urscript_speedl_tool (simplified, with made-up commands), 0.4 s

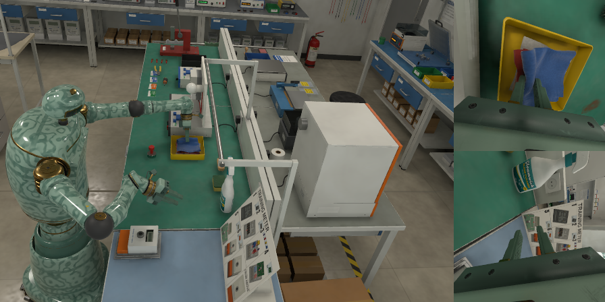R -104 1138 1201, 86 50 11, 50 -87 4, 30. L -112 1255 1839, 9 96 -28, 8 -29 -95, 19. Base. Camera 2107, 6 58 81, 100 -9 0

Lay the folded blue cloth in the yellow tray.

right: speedl(in_tool([0.000, 0.000, 0.000, 0.00, 0.00, 0.00]), a=5)
right: rq_move(185)
left: speedl(in_tool([0.000, -0.015, -0.008, 0.09, 0.00, -0.01]), a=5)
left: rq_move(212)
set_base([0.000, 0.000, 0.000])
